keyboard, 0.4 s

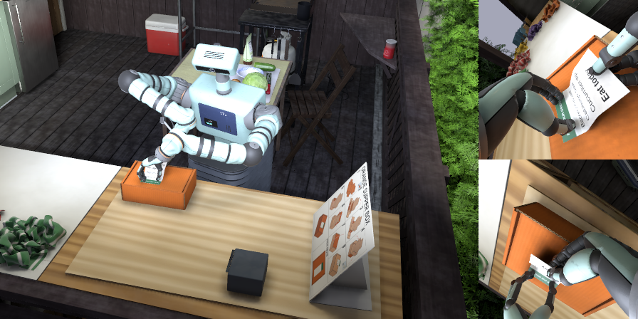R -270 1141 1644, -51 12 -85, 2 99 13, 0, tips 12 33 104, 17 42 105, 3 43 105. L -289 1162 1567, -1 100 -1, 100 1 -1, 37, tips 12 -15 104, 18 -64 105, 3 -65 105. Base. Camera 1263, 2 56 83, 100 -4 0

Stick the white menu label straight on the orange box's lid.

R> r1 z3 thumb 0 -6 1 index 0 6 1 middle 0 5 1 L> a1 x1
